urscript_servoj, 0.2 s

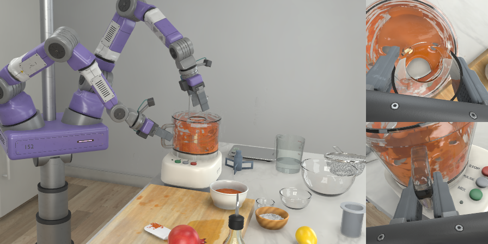R joints -40 65 10 106 142 28 -4, 311 360 192, 9 88 -47, 100 -10 0, 19. L joints -3 6 -29 110 -45 51 -96, 358 467 314, 3 38 -92, 100 -10 0, 75. Torso joints 395. Camera 1905 -461 696, -85 47 -24, 48 88 4
servoj([-0.7000, 1.1288, 0.1712, 1.8416, 2.4798, 0.4960, -0.0731]) # right
rq_move(203) # right
servoj([-0.0454, 0.1128, -0.4998, 1.9191, -0.7820, 0.8951, -1.6819]) # left
rq_move(53) # left
set_torso([0.395])

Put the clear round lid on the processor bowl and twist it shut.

servoj([-0.6942, 1.1267, 0.1747, 1.8403, 2.4698, 0.4915, -0.0695]) # right
rq_move(255) # right
servoj([-0.0367, 0.0747, -0.4920, 1.9628, -0.7935, 0.8486, -1.8027]) # left
rq_move(79) # left
